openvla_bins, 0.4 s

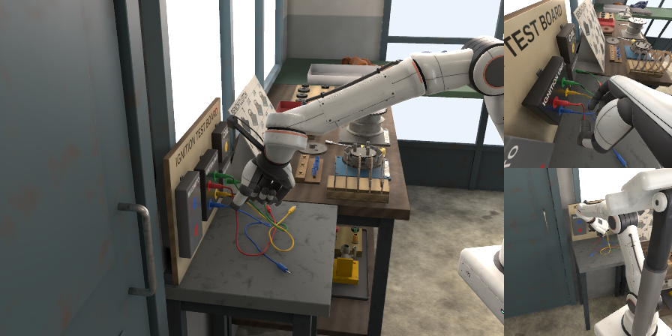R -31 93 1276, -50 79 35, 34 -19 92, 15, tips 24 42 155, 24 93 157, 9 62 105, -14 57 94, -30 56 85. Base. Camera 724, -1 -91 -41

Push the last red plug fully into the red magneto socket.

175 111 159 140 155 132 27 128 128 128 128 128 128 128 128 128 128 128 128 128 128 128 128 128 128
